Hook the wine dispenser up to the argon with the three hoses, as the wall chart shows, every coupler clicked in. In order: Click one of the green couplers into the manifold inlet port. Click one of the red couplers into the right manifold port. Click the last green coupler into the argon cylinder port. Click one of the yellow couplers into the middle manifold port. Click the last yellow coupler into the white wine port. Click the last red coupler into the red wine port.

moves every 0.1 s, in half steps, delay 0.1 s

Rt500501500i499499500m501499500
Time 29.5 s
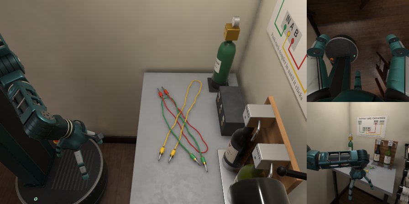C550 R432692353501599489437492423148t500416653i573542653m427542653e379626397

Rt500503500i494497501m506497501
Rt500522506i482490505m518490505
Rt500526507i482490505m518490505
Rt500526505i482490503m518490503
Rt500530501i482490502m518490502
Rt500533496i482490501m518490501
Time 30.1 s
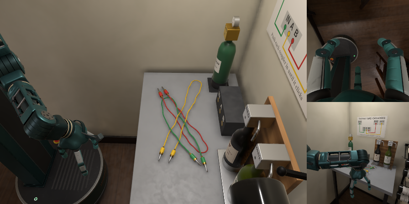C550 R432692353501599489437492423099t500445659i552530657m448530657e379626397

Rt500533492i482490499m518490499
Rt500531488i486492498m514492498
Rt500529485i490494498m510494498
Rt500527482i493496497m507496497
Rt500523480i494497497m506497497
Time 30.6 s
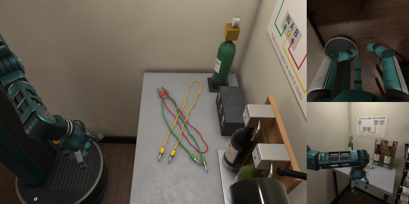C550 R432692353501599489437492423031t500497644i530517656m470517656e379626397

Rt500519482i495497497m505497497
Rt500516484
R500500506498496500500t500513480
R501500514494490500500t500509487
R502502532486478501500t500504492
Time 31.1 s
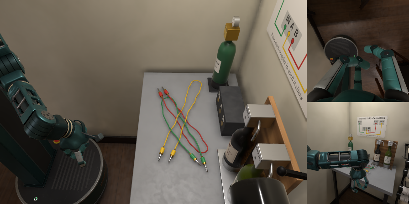C550 R432692353502599488438491422038t500526614i524514653m476514653e379626398

R506504550480466502500t500501495
R507506568472454504500
R508506578468446504500t500500496
R506508582466442503500t500500496
R506508582464442503500t500500496
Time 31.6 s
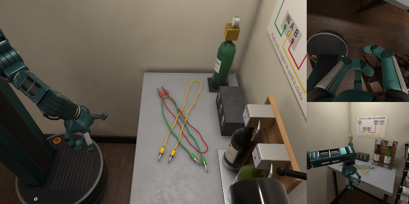C550 R434693368507594467472470409039t500529606i524514653m476514653e370628411

R506508582464442503500
R508508582466442503500
R508508582466442505500t500500501
R506508580466442505500
R505508572470448502500t500500502
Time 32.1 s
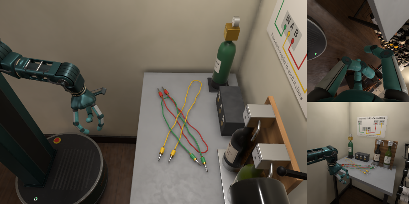C550 R437695389527580447521441422039t500529603i524514653m476514653e359628414

R504506558476456502500t500500502
R503504542484468501500t500500502
R502502526490480501500
R501502514494490500500
hold
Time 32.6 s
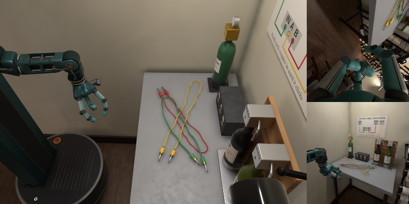C550 R438696401544571444543429444039t500529606i524514653m476514653e357628412

Rt500500501
hold
hold
B504500499
B516500497
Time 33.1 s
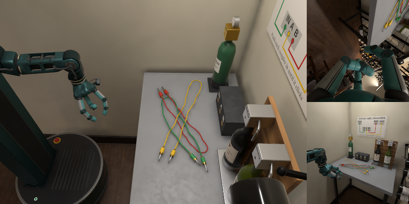C550 R438696402544570444543429444039t500529607i524514653m476514653e358628412

B531500495
R508502499500500502500 B545500493
B554500491
R510504499 B559499490
B559499490
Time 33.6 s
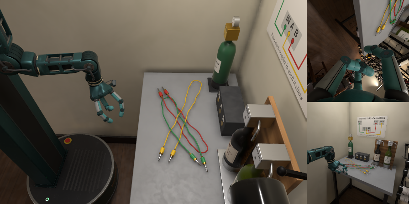C550 R462696397542571443542429443039t500529607i524514653m476514653e381628410

B554500492
B543500494
B530500495
B515500497
B510500495
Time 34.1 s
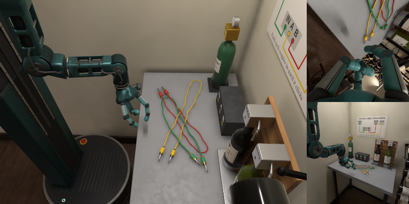C550 R482696393540571442541429442039t500529607i524514653m476514653e401628408

B518500486
B533499475
B546498465
B555498459
B559498458
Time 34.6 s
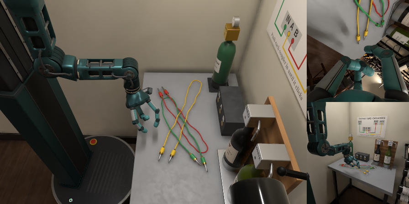C550 R497696382535570438535429439039t500529607i524514653m476514653e419628404

B558498458
B552498462
B541499470
B526499481
B512500491
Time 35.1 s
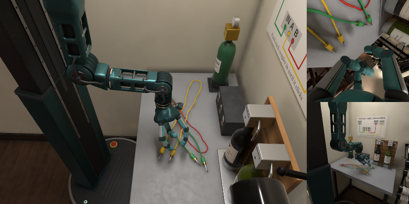C550 R517696364527571435527429435039t500529607i524514653m476514653e442628396

hold
hold
hold
hold
hold
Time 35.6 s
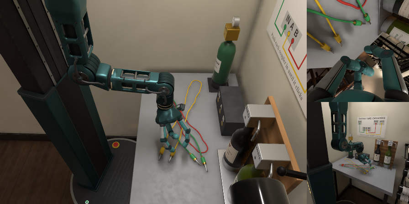C550 R517696364527570434527429435039t500529607i524514653m476514653e442628396

hold
hold
hold
E502501
E517507
